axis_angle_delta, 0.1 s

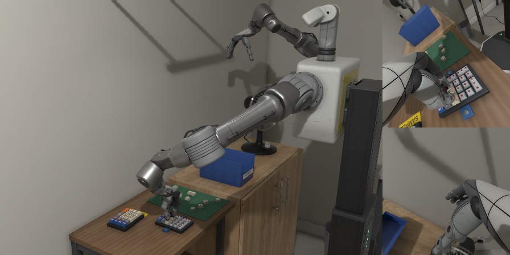R 535 -256 1382, 0 0 -100, 100 -6 0, 104, tips 9 -10 133, 25 112 135, 7 113 135, -11 113 131. L 481 389 844, 0 0 -100, -1 100 0, 9, tips 16 -34 134, 16 -70 135, 7 -47 74, -11 -44 66. Base. Camera -365 1536 1647, 52 -80 -30, -83 -55 1

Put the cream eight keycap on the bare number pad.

right position: 0.0 0.0 0.0; thumb: 0.0 0.0 0.0; index: 0.0 0.0 0.0; middle: 0.0 0.0 0.0; ring: 0.0 0.0 0.0
left position: 0.0 0.1 0.5; rotation: 0.97 0.24 -0.04 0.2; gripper: 1.5; thumb: -0.1 0.7 0.0; index: 0.0 0.0 0.0; middle: 0.0 0.2 0.4; ring: 0.0 0.1 0.5
base: 0.0 0.0 0.0
